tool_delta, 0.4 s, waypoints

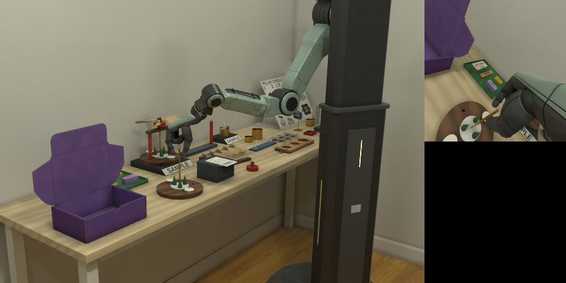R -128 573 1908, -4 100 2, -93 -5 37, 12, tips 20 34 148, 21 79 150, 8 52 86, -13 49 76. Base. Camera 735, 0 27 96, 100 0 0

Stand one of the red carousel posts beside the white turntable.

R500500497500500500501t500500500i500499500m500501504r500499503 B500500500
